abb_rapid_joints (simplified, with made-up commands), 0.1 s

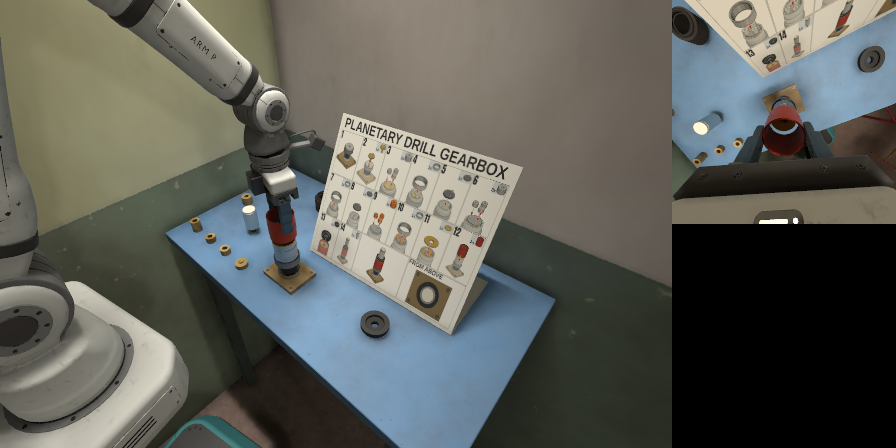R joints 14 14 127 0 39 -163, 445 -94 162, 1 0 -100, -51 -86 0, 54. Torso joints 518. Base. Camera 35 -482 593, 66 42 -63, 51 -86 -3
MoveAbsJ [13.7,13.7,127.0,0.0,38.9,-163.2], v10, fine, tool0;
g_MoveTo 54.4;
Set_torso [518.1];
Set_base [0.0,0.0,0.0];

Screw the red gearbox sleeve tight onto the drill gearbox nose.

MoveAbsJ [13.5,14.3,127.4,0.0,37.8,-163.0], v40, fine, tool0;
g_MoveTo 50.6;
Set_base [0.2,0.0,0.0];
